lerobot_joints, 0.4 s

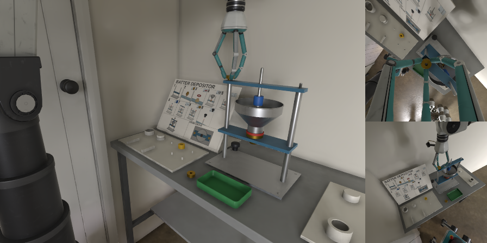R joints 112 62 -117 112 96 -80 147, 529 -344 322, 0 0 -100, -16 -99 0, 24, tips 0 -18 199, 16 9 199, -16 9 199. Torso joints 474. Base. Camera -224 -468 402, 88 36 -32, 38 -93 0
{"j1.pos": 111.7, "j2.pos": 62.1, "j3.pos": -116.7, "j4.pos": 112.4, "j5.pos": 96.2, "j6.pos": -79.6, "j7.pos": 146.6, "grip.pos": 14, "thumb_x.pos": 0.0, "thumb_y.pos": -18.0, "thumb_z.pos": 198.7, "index_x.pos": 16.2, "index_y.pos": 9.4, "index_z.pos": 198.8, "middle_x.pos": -15.9, "middle_y.pos": 9.3, "middle_z.pos": 199.3, "t1.pos": 473.9, "forward.pos": 0.0, "left.pos": 0.0, "turn_left.pos": 0.0}

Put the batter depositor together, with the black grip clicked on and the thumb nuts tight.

{"j1.pos": 111.7, "j2.pos": 62.3, "j3.pos": -116.6, "j4.pos": 112.5, "j5.pos": 96.2, "j6.pos": -79.4, "j7.pos": 160.9, "grip.pos": 5, "thumb_x.pos": 0.0, "thumb_y.pos": -6.0, "thumb_z.pos": 194.6, "index_x.pos": 0.3, "index_y.pos": 1.4, "index_z.pos": 192.8, "middle_x.pos": 1.1, "middle_y.pos": -1.7, "middle_z.pos": 192.3, "t1.pos": 474.1, "forward.pos": 0.1, "left.pos": 0.0, "turn_left.pos": 0.0}
